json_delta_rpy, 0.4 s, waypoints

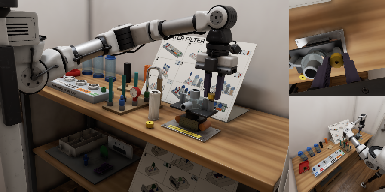R 609 -415 129, 0 0 -100, 1 -100 0, 25. Base. Camera -127 -759 365, 73 61 -31, 65 -76 5

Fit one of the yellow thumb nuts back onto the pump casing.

{"arm": {"position": {"x": 0.9, "y": 0.2, "z": -1.5}, "rotation": {"roll": 0.0, "pitch": -0.2, "yaw": -48.4}, "grip": 0.13}, "base": {"forward": 0.2, "left": 0.5, "turn_left": 0.0}}
